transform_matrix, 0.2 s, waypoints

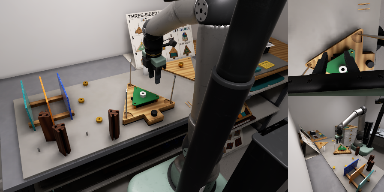R 431 -71 133, 0 -13 -99, -100 -3 0, 39. Base. Camera -210 366 660, 66 -40 -63, -48 -88 6
matrix: 0.031 -1.000 0.003 0.431 -0.990 -0.032 -0.134 -0.071 0.134 0.002 -0.991 0.133; gripper: 0.039
base: 0.000 0.000 0.000

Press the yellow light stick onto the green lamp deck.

matrix: 0.056 -0.998 0.016 0.438 -0.971 -0.058 -0.233 -0.125 0.234 -0.003 -0.972 0.139; gripper: 0.030
